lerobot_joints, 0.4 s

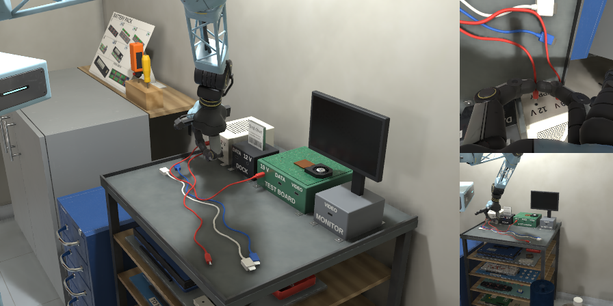R joints -39 74 44 93 -56 29 -44, 231 704 45, -24 20 -95, -83 46 31, 0, tips 0 -13 158, 30 126 156, 0 9 160, -30 124 158. Torso joints 679. Base. Camera 1010 -476 676, -46 79 -41, 86 51 0
{"j1.pos": -39.5, "j2.pos": 74.2, "j3.pos": 43.9, "j4.pos": 93.2, "j5.pos": -56.2, "j6.pos": 28.9, "j7.pos": -44.2, "grip.pos": 0, "thumb_x.pos": 0.0, "thumb_y.pos": -13.3, "thumb_z.pos": 158.0, "index_x.pos": 30.3, "index_y.pos": 125.6, "index_z.pos": 155.9, "middle_x.pos": 0.0, "middle_y.pos": 8.9, "middle_z.pos": 160.1, "ring_x.pos": -30.3, "ring_y.pos": 123.7, "ring_z.pos": 157.8, "t1.pos": 679.4, "forward.pos": 0.0, "left.pos": 0.0, "turn_left.pos": 0.0}

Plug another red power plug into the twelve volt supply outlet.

{"j1.pos": -39.5, "j2.pos": 74.3, "j3.pos": 43.9, "j4.pos": 93.1, "j5.pos": -56.3, "j6.pos": 28.8, "j7.pos": -44.3, "grip.pos": 0, "thumb_x.pos": 0.0, "thumb_y.pos": -10.9, "thumb_z.pos": 156.4, "index_x.pos": 30.3, "index_y.pos": 126.0, "index_z.pos": 155.6, "middle_x.pos": 0.0, "middle_y.pos": 3.8, "middle_z.pos": 157.6, "ring_x.pos": -30.3, "ring_y.pos": 127.3, "ring_z.pos": 154.3, "t1.pos": 679.4, "forward.pos": 0.1, "left.pos": 0.0, "turn_left.pos": 0.0}
